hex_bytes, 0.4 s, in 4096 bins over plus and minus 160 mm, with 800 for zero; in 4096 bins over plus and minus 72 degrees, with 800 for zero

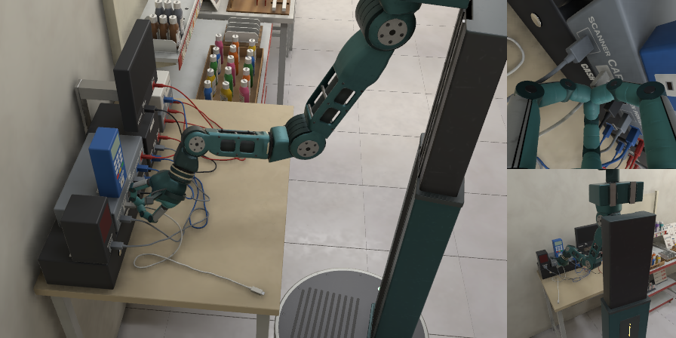R -279 1098 1015, -74 67 9, -25 -40 88, 0, tips 0 -8 138, 6 4 136, -7 4 139. Base. Camera 1220, 1 69 72, 100 -1 0

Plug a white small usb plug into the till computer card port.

800800800800800800F098007BB83684A8258527B2827856800800800
